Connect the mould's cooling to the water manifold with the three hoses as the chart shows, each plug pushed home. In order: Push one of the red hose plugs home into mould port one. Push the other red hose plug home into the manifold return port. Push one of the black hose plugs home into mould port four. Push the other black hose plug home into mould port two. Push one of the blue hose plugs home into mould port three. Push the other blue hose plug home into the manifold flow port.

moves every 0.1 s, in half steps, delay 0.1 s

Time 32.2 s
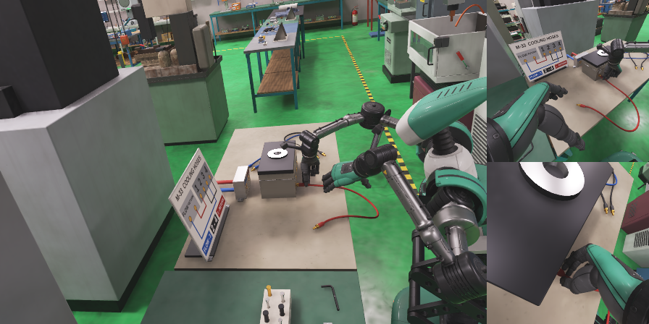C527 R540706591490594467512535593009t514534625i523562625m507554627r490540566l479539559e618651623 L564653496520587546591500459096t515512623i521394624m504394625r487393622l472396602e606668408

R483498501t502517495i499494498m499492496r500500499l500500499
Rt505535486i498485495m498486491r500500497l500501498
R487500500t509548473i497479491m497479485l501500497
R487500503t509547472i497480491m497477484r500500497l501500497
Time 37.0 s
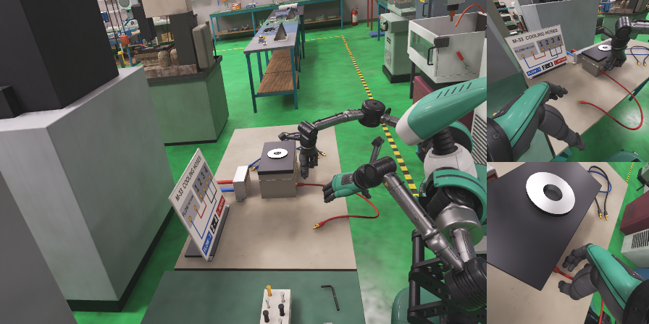C527 R541691590489594467512534593028t515525624i524568625m506568625r490540566l479539559e618646622 L564665496520587546591500459096t515512623i521394624m504394625r487393622l472396602e614672405

R509456437e490460462 L500542500
R501478430e485466456 L500522497
R497490436e483480460 L500506497
R497500448e484496470
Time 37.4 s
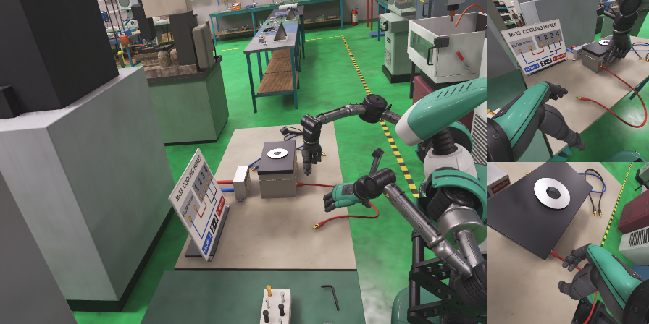C527 R542685576489594467512534593028t515525624i524568625m506568625r490540566l479539559e616640614 L564671496520587546591500459096t515512623i521394624m504394625r487393622l472396602e618674405

R497500461e489496476
R498500478e496498488
hold
hold
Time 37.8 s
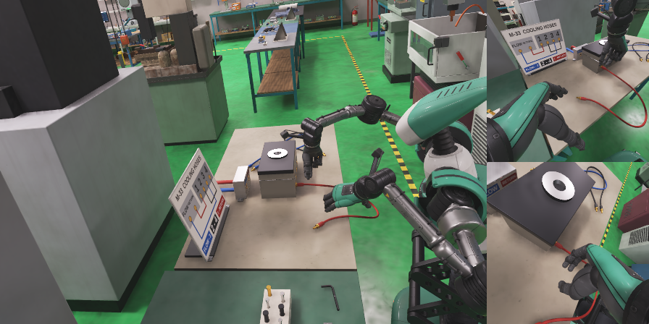C527 R542685571489594467512534593028t515525624i524568625m506568625r490540566l479539559e614639610 L564671496520587546591500459096t515512623i521394624m504394625r487393622l472396602e618674405

hold
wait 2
R499500498
R496500498
hold
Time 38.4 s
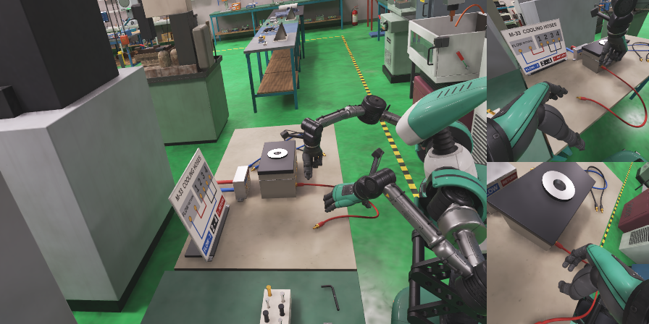C527 R541685571489594467512534593028t515525624i524568625m506568625r490540566l479539559e614640610 L564671496520587546591500459096t515512623i521394624m504394625r487393622l472396602e618674404

hold
hold
R502494499 L501496502
R503480498e494516505 L503482500e516466495
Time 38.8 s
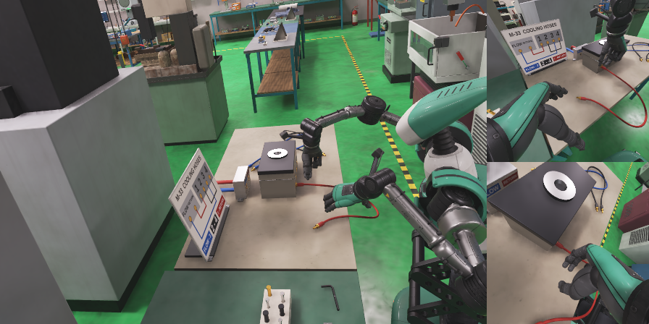C527 R541685571489594467512534593028t515525624i524568625m506568625r490540566l479539559e614640610 L564671496520587546591500459096t515512623i521394624m504394625r487393622l472396602e618674405

R504460499501500502500e491520502 L504464499501500502500e531430491
R504446502e495508494 L506448498e535408490
R504442499e496500485 L506442498e527408492
R502454499e498492484 L502452499e518422494
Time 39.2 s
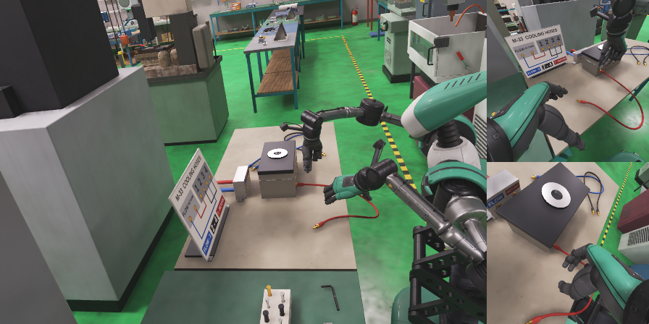C527 R542674570489594467512534593028t515525624i524568625m506568625r490540566l479539559e612641608 L565661495520587546591501459096t515512623i521394624m504394625r487393622l472396602e624657403

R498464501e504480486 L496462501e513434494
R496468501e507470487 L494464502e515432496
R497470502e507470487 L497466502e515434496
R498486501499502498500e507476489 L498482501e518438496
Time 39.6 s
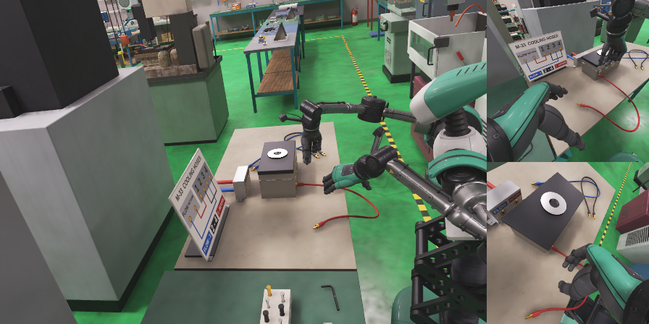C527 R541667571489594467512534593028t515525624i524568625m506568625r490540566l479539559e613636605 L564653496520587546591500459096t515512623i521394624m504394625r487393622l472396602e626643402

Re503488495 L498494501500500500500e513460497
R500504500500500500500
R498504501
hold
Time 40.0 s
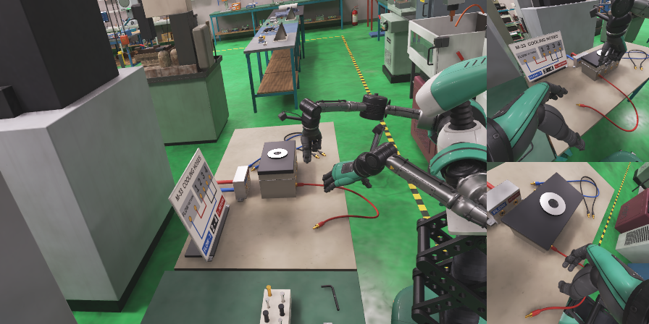C527 R541667571489594467513535593028t515525624i524568625m506568625r490540566l479539559e614635605 L564652496520587545591500459096t515512623i521394624m504394625r487393622l472396602e628638402

hold
B501498503
L502498499 B506491513
B513482528
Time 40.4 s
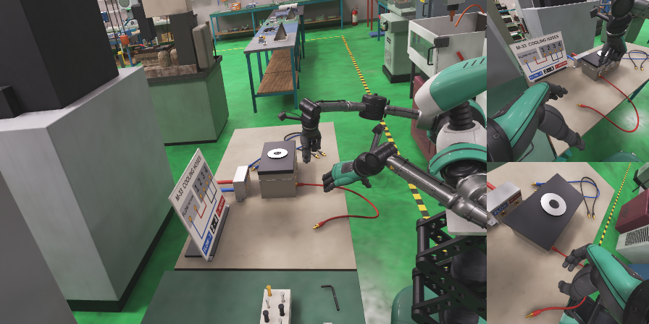C527 R540666570490594467511534593028t515525624i524568625m506568625r490540566l479539559e612635606 L564652495519587546592501460096t515512623i521394624m504394625r487393622l472396602e629638403

B519473542
B525466554
B530461564
B534457571
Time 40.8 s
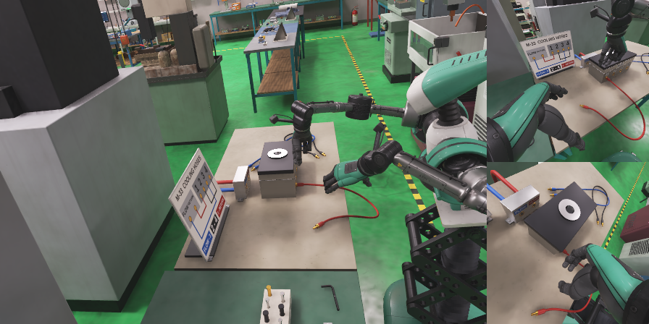C527 R529666566495594465497535594028t515525624i524568625m506568625r490540566l479539559e595635612 L564652496512587548597500475096t515512623i521394624m504394625r487393622l472396602e643638414

B535454575
B535454575
B534456572
B531460566
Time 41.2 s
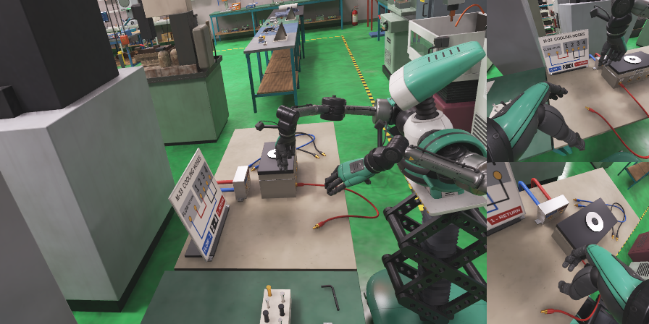C527 R515666558502594465477535591028t515525624i524568625m506568625r490540566l479539559e570635616 L564652497502587550600500496096t515512623i521394624m504394625r487393622l472396602e659638433

B526465557
B521472544
B514480530
B507490516
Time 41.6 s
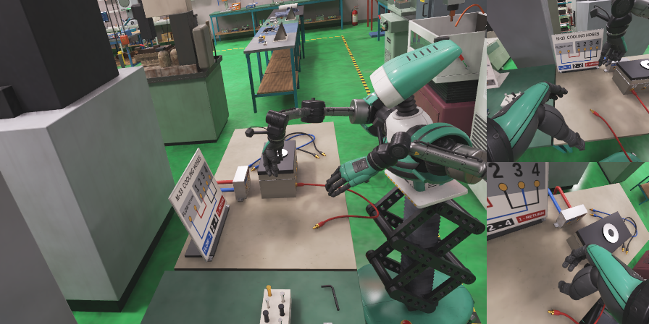C527 R507667551507594466465535587028t515525624i524568625m506568625r490540566l479539559e554635616 L564652497495587549600500510096t515512623i521394624m504394625r487393622l472396602e666638446

hold
hold
hold
hold
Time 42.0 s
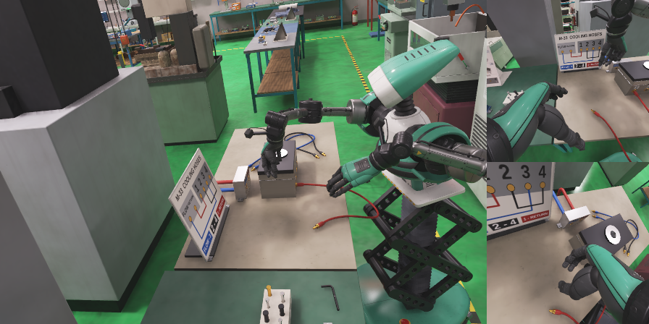C527 R507666549507594466464534587028t515525624i524568625m506568625r490540566l479539559e553635615 L565652496494587550599500511096t515512623i521394624m504394625r487393622l472396602e667638447

hold
hold
hold
R505502495500488502500e499492504
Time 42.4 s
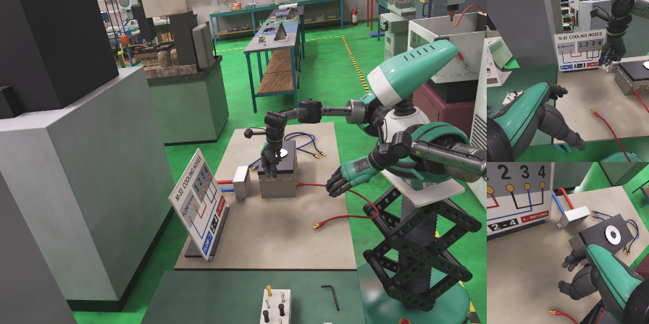C527 R507666550507594466464535587028t515525624i524568625m506568625r490540566l479539559e553635616 L564652496495587549599500511096t515512623i521394624m504394625r487393622l472396602e667638447

R507506493500478502500e502484514
R509508493503470504500e505474518
R513508492503464504500e505472520
R515510492503462504500e505474520
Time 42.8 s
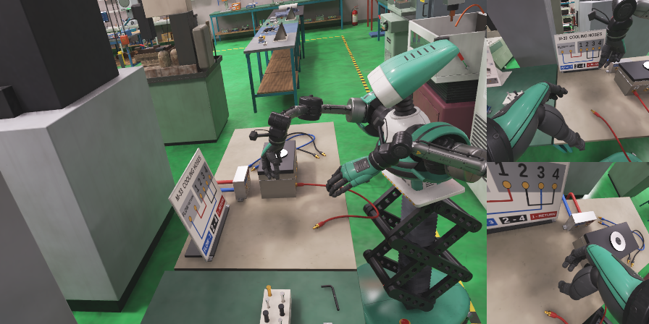C527 R509668548512594469446532578028t515525624i524568625m506568625r490540566l479539559e553630619 L564652496495587549599500510096t515512623i521394624m504394625r487393622l472396602e667638447

R513510490501462504500
R513510490501462504500
R515512490503462504500
R512510488503462504500
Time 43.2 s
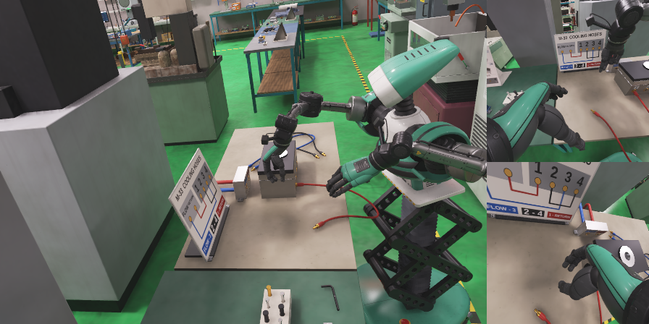C527 R512671546517595475426529560028t515525624i524568625m506568625r490540566l479539559e553629622 L564652496495587549599500510096t515512623i521394624m504394625r487393622l472396602e667638447

R512512488501462504500
R512512488501462504500
R513510490501464504500
R515510490503464504500e500502512
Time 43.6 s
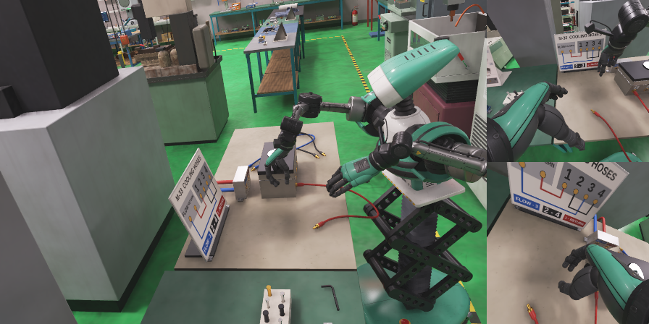C527 R515673544521596481411527538028t515525624i524568625m506568625r490540566l479539559e553631625 L564652496495587549599500510096t515512623i521394624m504394625r487393622l472396602e667638447

R515510490503462504500e499500510
R514510488503462504500e500504512
R512510488501462504500e498514512
R515510490501462504500e498516512
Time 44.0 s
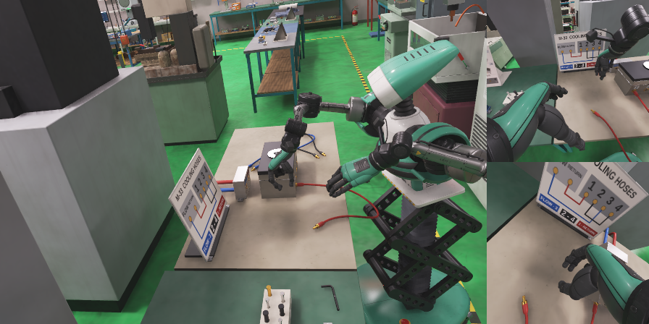C527 R518676541522597489403523512028t515525624i524568625m506568625r490540566l479539559e553632627 L564652496494587549599500510096t515512623i521394624m504394625r487393622l472396602e667638447

R515512490503462504500
R515512490501462504500
R514512488501464504500
R515512490501464504500
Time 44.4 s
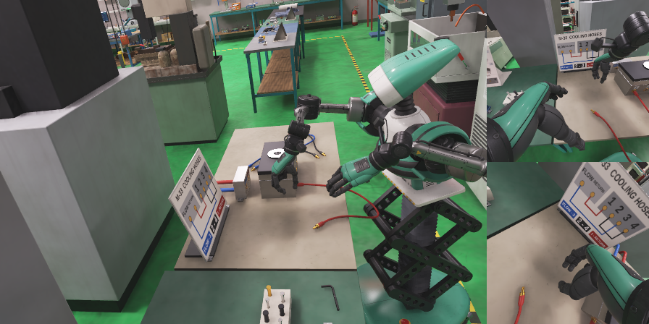C527 R521678539521598497403521485028t515525624i524568625m506568625r490540566l479539559e552635629 L564652496495587549599500510096t515512623i521394624m504394625r487393622l472396602e667638447

R515510490501462504500
R515512490501462504500
R515512490498462502500
R515512490496462503500
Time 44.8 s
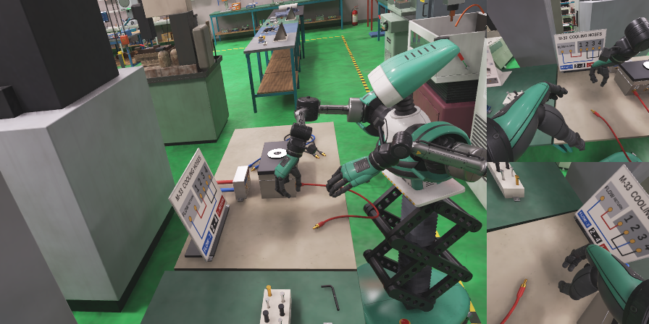C527 R524681537519598503411518459028t515525624i524568625m506568625r490540566l479539559e552638631 L564652496495587549599500510096t515512623i521394624m504394625r487393622l472396602e667638447

R515510490496462503500
R515510490496462503500e500510512
R515512490496462503500
R515512492496462501500
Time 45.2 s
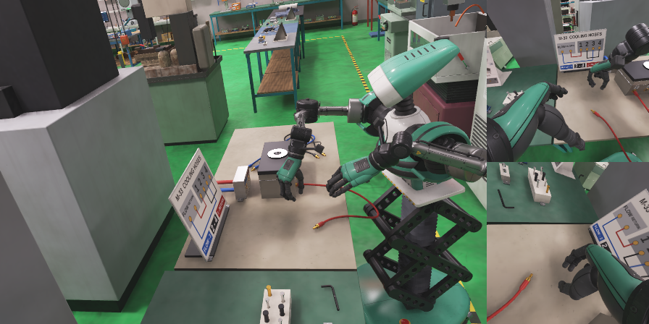C527 R527684535516599505426515435028t515525624i524568625m506568625r490540566l479539559e552641633 L564652496495587549599500510096t515512623i521394624m504394625r487393622l472396602e667638447

R515510492494464501500
R515512490494464501500
R515512490496462503500
R515510490496462503500
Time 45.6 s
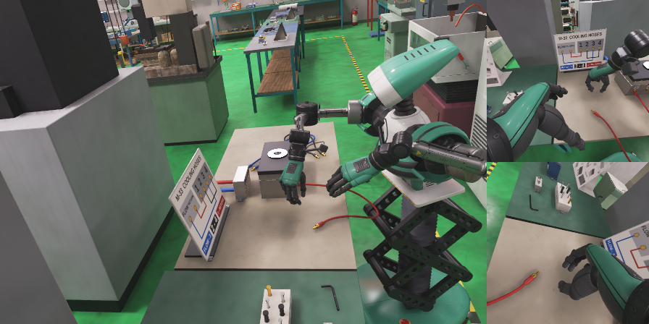C527 R530686533513599506446512417028t515525624i524568625m506568625r490540566l479539559e552645634 L564652496495587549599500510096t515512623i521394624m504394625r487393622l472396602e667638447

R515512490496462503500
R515512492496462501500
R515512492494462501500e499514496
R515510490494462503500
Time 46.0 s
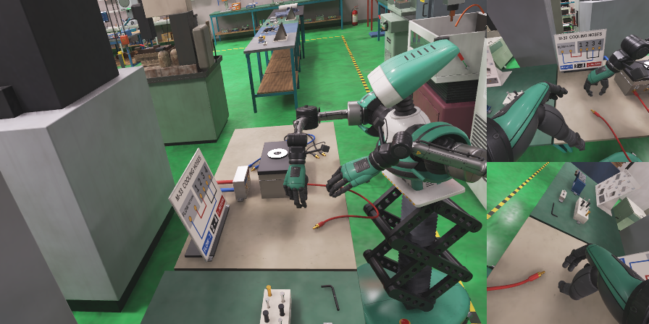C527 R533689531510599506471509405028t515525624i524568625m506568625r490540566l479539559e552649634 L564652496495587549599500510096t515512623i521394624m504394625r487393622l472396602e667638447

R515512490496462503500
R517512490496462501500
R515512492496464503500
R515512492496464503500
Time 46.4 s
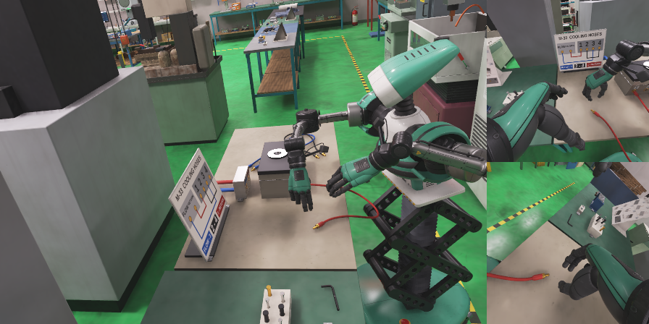C527 R536691529506600506498506400028t515525624i524568625m506568625r490540566l479539559e552653631 L564652496495587549599500510096t515512623i521394624m504394625r487393622l472396602e667638447

R515512492496462503500
R513516492496462501500
R511520492496462501500
R509530495496462501500
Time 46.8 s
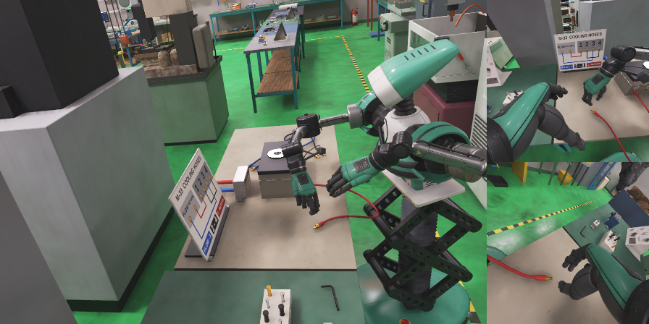C527 R539695527503600504526503403028t515525624i524568625m506568625r490540566l479539559e552657627 L564652496495587549599500510096t515512623i521394624m504394625r487393622l472396602e667638447

R506538497496464501500
R502542500496468499500e501520482
R500540500498474498500
R500524500498484500500
